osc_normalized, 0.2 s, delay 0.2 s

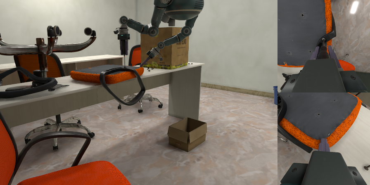R 304 131 832, 46 53 -71, 76 -65 0, 0. L 241 355 950, 0 -1 -100, -95 -31 0, 30. Camera -1031 1351 1075, 72 -64 -25, -67 -74 -1

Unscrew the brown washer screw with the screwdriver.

[0.000, 0.000, 0.000, 0.000, 0.000, 0.000, 1.00, -0.006, -0.001, 0.001, -0.001, -0.008, 0.689, 0.99]
